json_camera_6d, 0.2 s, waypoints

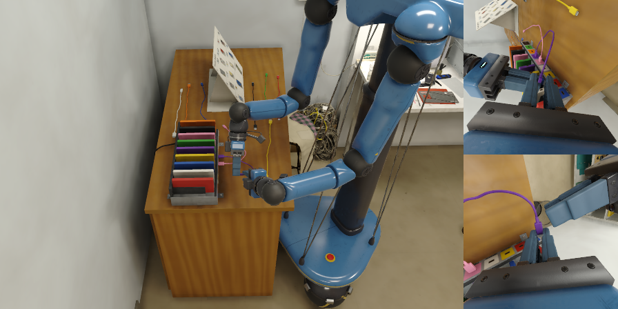R 17 66 1443, -5 98 20, 0 20 -98, 11. L 56 80 1415, -34 -19 92, 2 98 20, 17. Base. Camera 1915, -1 -73 -68
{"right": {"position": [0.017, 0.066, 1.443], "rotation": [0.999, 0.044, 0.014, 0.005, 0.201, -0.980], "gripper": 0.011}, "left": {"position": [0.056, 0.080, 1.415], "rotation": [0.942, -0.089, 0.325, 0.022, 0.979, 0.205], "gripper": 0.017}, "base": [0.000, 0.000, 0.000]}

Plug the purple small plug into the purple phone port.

{"right": {"position": [0.016, 0.066, 1.443], "rotation": [0.999, 0.044, 0.013, 0.004, 0.201, -0.980], "gripper": 0.000}, "left": {"position": [0.051, 0.077, 1.432], "rotation": [0.941, -0.090, 0.325, 0.023, 0.979, 0.204], "gripper": 0.017}, "base": [0.000, 0.000, 0.000]}
